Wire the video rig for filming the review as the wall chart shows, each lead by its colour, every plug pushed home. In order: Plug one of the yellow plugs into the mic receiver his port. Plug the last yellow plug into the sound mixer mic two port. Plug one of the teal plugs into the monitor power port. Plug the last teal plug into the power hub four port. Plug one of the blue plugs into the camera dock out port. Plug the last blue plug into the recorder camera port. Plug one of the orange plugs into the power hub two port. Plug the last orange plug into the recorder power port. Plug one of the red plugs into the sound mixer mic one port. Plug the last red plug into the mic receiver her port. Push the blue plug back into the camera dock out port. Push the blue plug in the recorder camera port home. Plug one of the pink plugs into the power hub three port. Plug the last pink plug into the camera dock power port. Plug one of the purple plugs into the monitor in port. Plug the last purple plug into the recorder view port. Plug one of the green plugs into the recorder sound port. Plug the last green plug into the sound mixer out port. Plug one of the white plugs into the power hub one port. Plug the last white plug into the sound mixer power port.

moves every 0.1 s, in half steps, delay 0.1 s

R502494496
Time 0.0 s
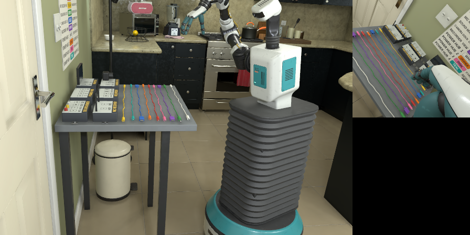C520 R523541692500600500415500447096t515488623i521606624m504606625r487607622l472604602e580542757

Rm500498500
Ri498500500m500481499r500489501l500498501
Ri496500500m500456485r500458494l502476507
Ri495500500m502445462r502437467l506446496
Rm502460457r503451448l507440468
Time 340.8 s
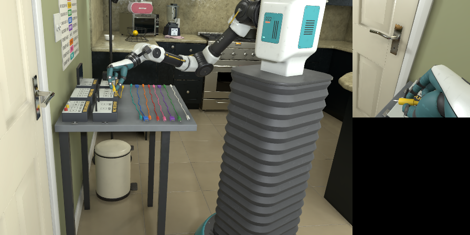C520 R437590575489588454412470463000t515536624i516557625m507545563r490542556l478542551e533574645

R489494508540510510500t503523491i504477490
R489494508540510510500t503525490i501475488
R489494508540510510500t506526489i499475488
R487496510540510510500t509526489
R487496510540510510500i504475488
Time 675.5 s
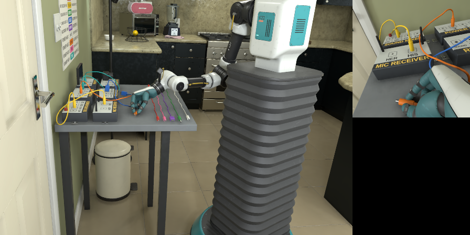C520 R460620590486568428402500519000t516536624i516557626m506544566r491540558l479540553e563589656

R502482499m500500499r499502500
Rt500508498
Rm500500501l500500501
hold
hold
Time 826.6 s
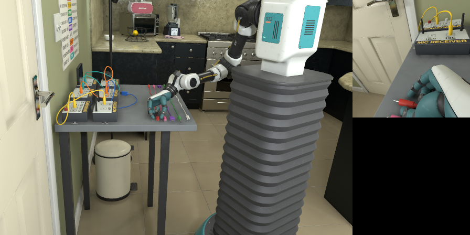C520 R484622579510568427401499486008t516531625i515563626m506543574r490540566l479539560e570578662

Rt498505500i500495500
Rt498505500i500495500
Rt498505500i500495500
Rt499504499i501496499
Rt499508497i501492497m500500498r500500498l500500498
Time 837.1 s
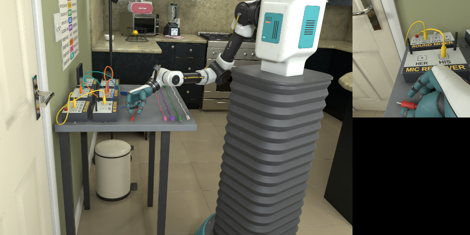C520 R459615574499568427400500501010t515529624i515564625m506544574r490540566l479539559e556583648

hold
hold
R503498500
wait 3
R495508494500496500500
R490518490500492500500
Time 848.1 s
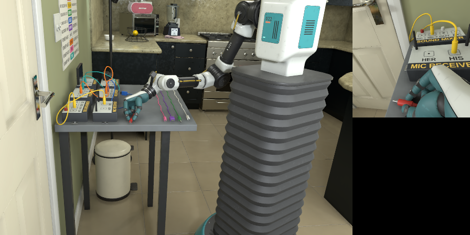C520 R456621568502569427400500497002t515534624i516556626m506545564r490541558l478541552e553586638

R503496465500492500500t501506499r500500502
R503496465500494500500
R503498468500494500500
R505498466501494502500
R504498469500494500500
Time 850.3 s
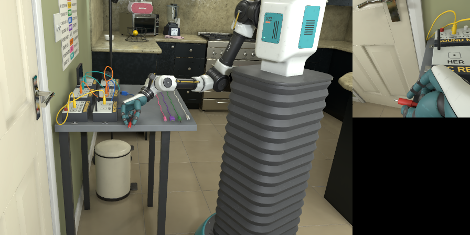C520 R457621557508569428401500489006t516532625i515562626m506543572r490541563l478539556e552588628

R502500499r500500502
R502502499m500500501
Rr500499501
hold
R502498499r500499501
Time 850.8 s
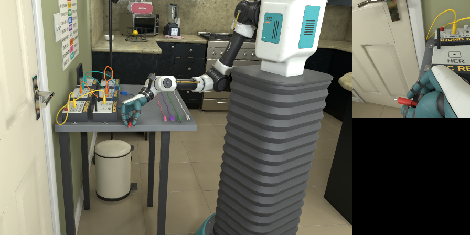C520 R457622557508569428401500489006t516532625i515562626m506543574r490540566l479539559e552588628

hold
Rl500500501
hold
hold
Rl501501500
hold
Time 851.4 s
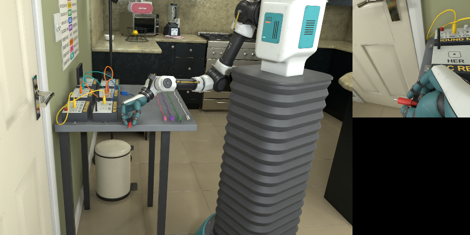C520 R457622557508569428401500489006t516532625i515562626m506543574r490540566l479539560e552588628

R502500499
R502502499
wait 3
Rl499500500
R502502499
hold
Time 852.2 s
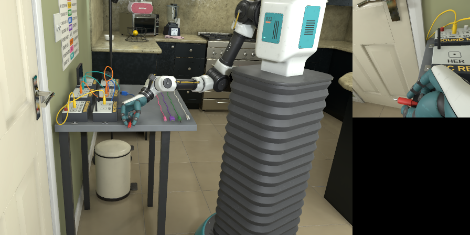C520 R457622557508569428401500489006t516532625i515562626m506543574r490540566l479539559e552588628

hold
R500502497l500500501
hold
hold
Rl500500501
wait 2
R502502496t499506500i501493500
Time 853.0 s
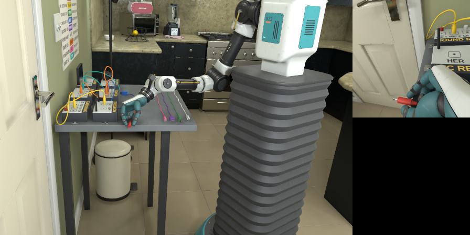C520 R457622557507569428401500490006t516532625i515562626m506543574r490540566l479539560e552588628

R502504493l499500500
Rt500506499i501492499l499500500
Rt500506498i501492498l500500499
R502500496t501511497i502487496m500500498r500500498l500501498
R502496496t501513496i502486495m500500497r500500497l501500497
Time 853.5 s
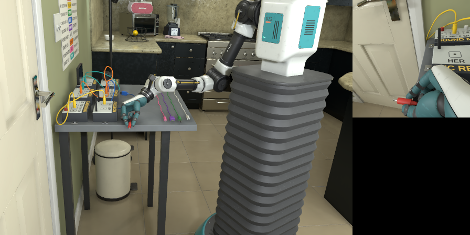C520 R457622557507569428401499489001t515535625i516558627m506543574r490540566l479539560e552588627

R503492498m500500497r500500497l501500497
R503486498m500500497r500500497l501501498
R502480499t501510497i502490497m500500497r500500497l500500498
R502476499t500507498i501492498m500500497r500500497l500500498
Rm500500497r500501498l500501498
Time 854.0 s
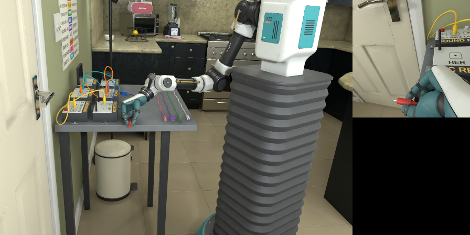C520 R457621556508569428401500489000t515535625i516557626m506543569r490540562l479540556e551588628

Rm500501499l500501499
hold
R502496499
hold
R502486499t501512497i502488496r500501500l500500501
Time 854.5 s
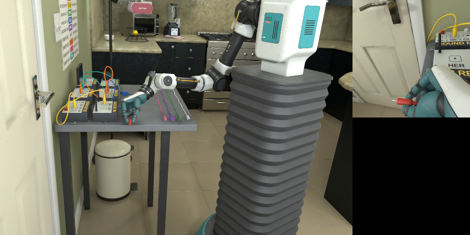C520 R457619556508569428401500489001t514535625i516557627m506544567r490541560l479541554e551588628

R502466499t502515495i503484494m500500498r500501499l500500499
R502442499t502516495m500500497r500501498l500501498
R502424499r500501497
R502414499i502484494m500500498l500501498
R502404499m500501498
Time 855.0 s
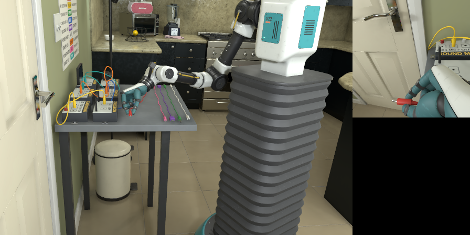C520 R457608556508569428401500489000t515535625i516557626m506544565r490542557l478542552e550587630

R502406499t502518494i503481493r499501499
R500414497t503521492i504479491
R503432498t503524491i505476490
R503444498t502516495i503484494m500500499r500501499
R502462499500498500500t502515495
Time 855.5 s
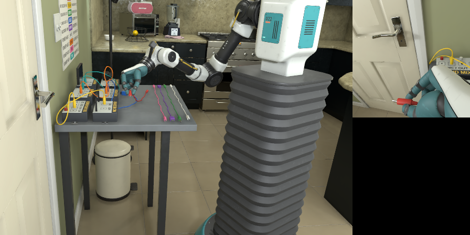C520 R457587556508569428401500489001t515535625i516557626m506546563r490543556l478542551e543583634

hold
R502494499
hold
hold
B501499497
B507497484
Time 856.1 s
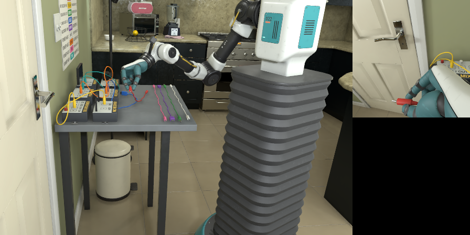C520 R457585556508569428401500489001t515535625i516557626m507545562r490544556l478542551e542583635

B515493466
B521490454
B521490452
B517492463
B509496481
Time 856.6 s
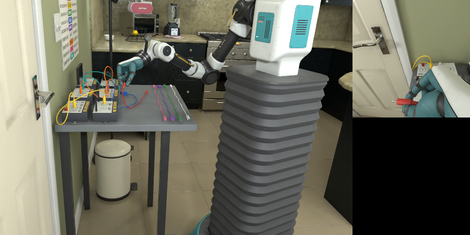C520 R447585573500569427400500500001t515535625i516557626m507545562r490544556l478542551e540582641

hold
hold
hold
hold
hold
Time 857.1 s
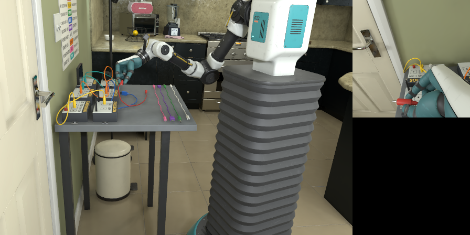C520 R446584578497569427400500504001t515535625i516557626m507545562r490544556l478542551e541583642

hold
hold
hold
hold
R496496495505496504500
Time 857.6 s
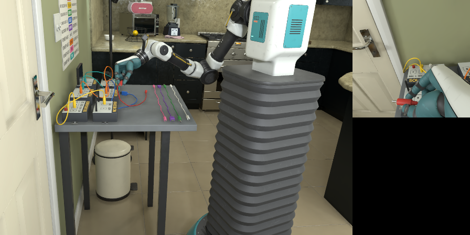C520 R445585578497569427400500504001t514535625i516557626m507545562r490544556l478542551e540583642

R490494493510490510500
R483494488514484515500
R479494486518482517500
R477492482522478519500
R474492482523476520500
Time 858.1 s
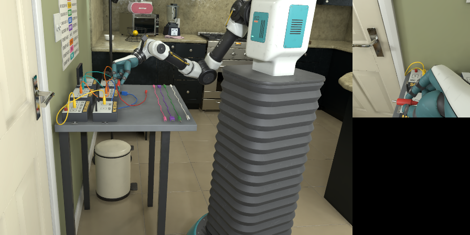C520 R442584576498574433401492494001t514535625i516557626m507545562r490544556l478542551e537582638

R474492482522476523500
R474490482522476523500
R476490481524476522500t504519494i503482493
R477490482524478522500t503516495i502484494
R477492482522476523500
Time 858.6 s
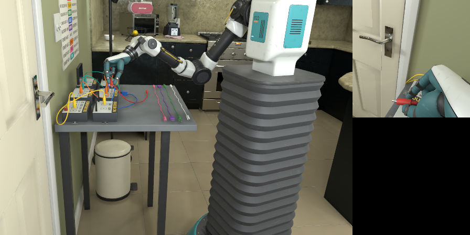C520 R434583572495587450408476468001t515535625i518557627m507545562r490544556l478542551e528580627

R475492484522476523500t503517494i501483493
R474492482522476523500t503516495i503485494
R476492481524476522500t503517495i503483494
R477492482524476522500t502517494
R478492481524476522500t502515495i502484494
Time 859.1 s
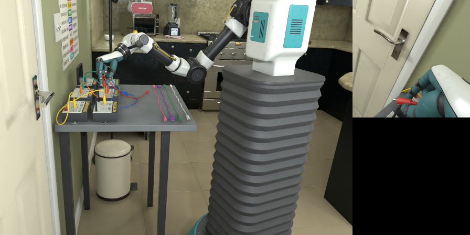C520 R428583569488593464421469447001t516535625i517557626m507545562r490544556l478542551e523577620

R477492482522476523500t501515495
R477492482522476523500
R478492484522476523500
R478494484524476522500
R477492482524476522500
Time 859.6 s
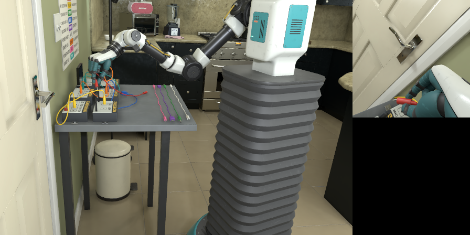C520 R421582565476595479440468426001t516535625i516557626m507545562r490544556l478542551e517573613

R478492481522476523500
R478494481522476523500
R478494484522476523500
R478492484524476522500
R478494484524476522500
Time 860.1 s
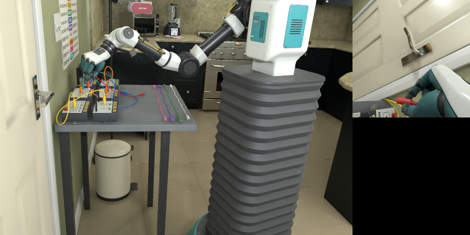C520 R414581562461592491463475411001t516535625i516557626m507545562r490544556l478542551e513567606

R477494482522476523500
R477496482522476523500
R479502486522476523500
R482512486523478520500
R487536490515484514500
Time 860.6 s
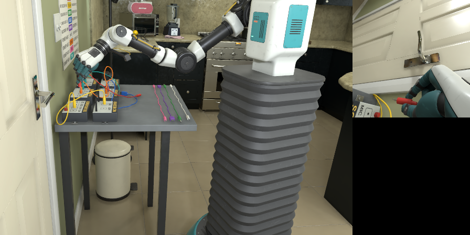C520 R407581558445584499486489402001t516535625i516557626m507545562r490544556l478542551e509562600

R495556494508492507500
R500560500
R503548500
R503538500
R504538499
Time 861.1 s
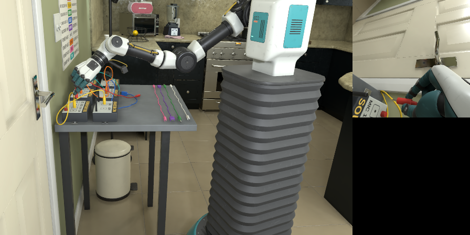C520 R404593557440580501493496400001t516535625i516557626m507545562r490544556l478542551e509562598

R500530503
R493524508
R486512515
R483502518
R484496519
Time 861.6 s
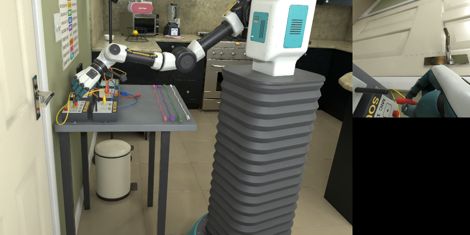C520 R403601559440580501493496400001t516535625i516557626m507545562r490544556l478542551e509561599

R483494518
R490496513
hold
R504496499
hold
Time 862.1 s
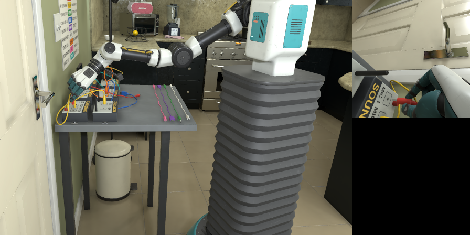C520 R399601562440580501493496400001t516535625i516557626m507545562r490544556l478542551e505557600

hold
hold
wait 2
R504494499t500515495
hold
hold
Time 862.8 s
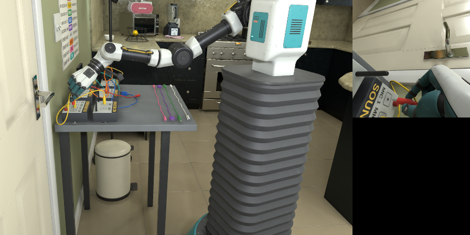C520 R399601562440580501493496400001t515535625i516557626m507545562r490544556l478542551e506557600

hold
hold
R503500498500502503500
R502506496
R502510496500502503500
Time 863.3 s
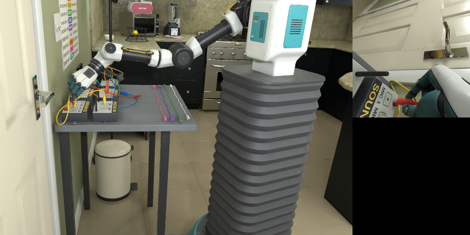C520 R399601562439579501493495400001t514535625i516557626m507545562r490544556l478542551e506557600

R500508497
R502508499498502501500
R504506499
R506504501
R506504501
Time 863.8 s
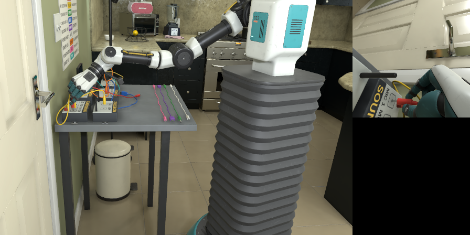C520 R399605562439579501491495401001t514535625i516557626m507545562r490544556l478542551e506558600

R506504501
R506508501
R506510501t503515495
R506510501t504518494i503481493
Rt504521493i503479492
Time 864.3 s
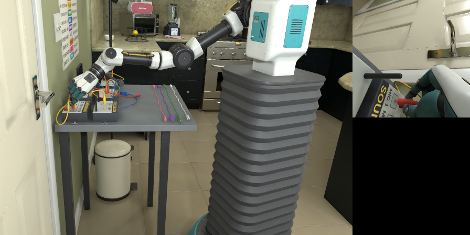C520 R399606562438579501491494401001t513536625i516557626m507545562r490544556l478542551e506558600

Rt504523491i503476490
R503500500t505525490i503473488
R503498500t505527488i503470485
R503496500t506528488i504469485
Ri505470486
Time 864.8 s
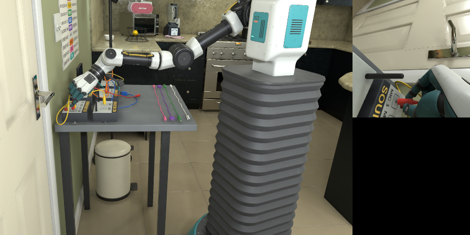C520 R399606562439579501491494401000t514536625i516557626m507545562r490544556l478542551e506558600

hold
Rt505522492i504477491
Rt503514495i502484494
Rt504516494i503482493
hold
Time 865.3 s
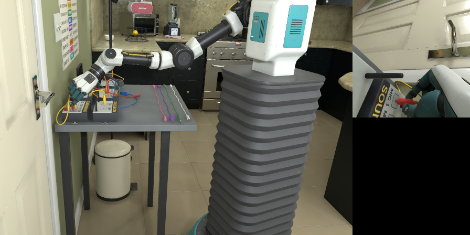C520 R399606562439579501491495401001t515535625i516557627m507545562r490544556l478542551e506558600

R503500500t504518494
R504504502t503521493i502478491
R505510504t503524491i502475489
R508514504t504527489i503472487
R509518506t505529487i503469484
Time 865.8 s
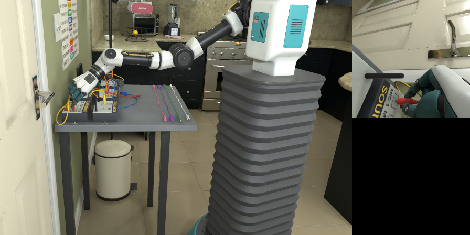C520 R399606562438579501492494401000t514536625i518557627m507545562r490544556l478542551e506558600

R509520506t507532485i505466482
R508522504t508533484i507465481
R508526504t509533484
R508530504
R509532506
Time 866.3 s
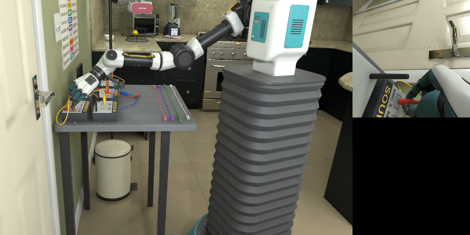C520 R400607562437578500492494401000t512537624i516557627m507545562r490544556l478542551e507559600

R509532506t506533484
hold
hold
R508522504
R504514502
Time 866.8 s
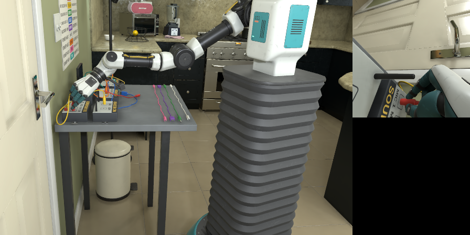C520 R400609562437578500491493401000t509538624i516557627m507545562r490544556l478542551e507559600

R500498500t510532485
R497492500
R497492500
hold
hold
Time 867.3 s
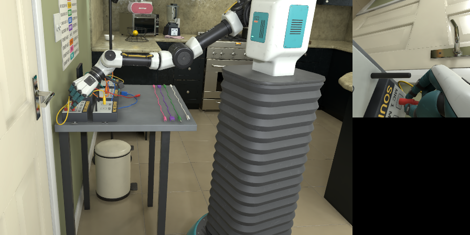C520 R399609562439579501492494401000t511537624i516557627m507545562r490544556l478542551e506557600

Rt507525490i505473488
Rt502509498i501490497
Rt500499500i500501500
Rt500497500i500503500
Rt500496499i500505499
Rt502492499i499509498m500499505r500498503l501498503
